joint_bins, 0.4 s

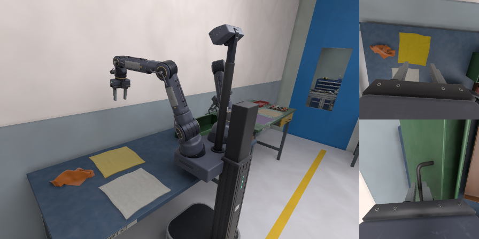R joints -51 28 -119 126 68 52 -17, 343 -424 1065, 58 0 -81, -81 1 -58, 16. L joints -16 18 -34 65 -7 86 -17, 489 378 1231, 14 0 -99, 0 -100 0, 56. Torso joints 570. Base. Camera -594 947 1523, 66 -68 -33, -70 -71 6

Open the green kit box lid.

131 147 134 102 109 147 171 35 128 128 128 128 128 128 128 131 128 128 128 128
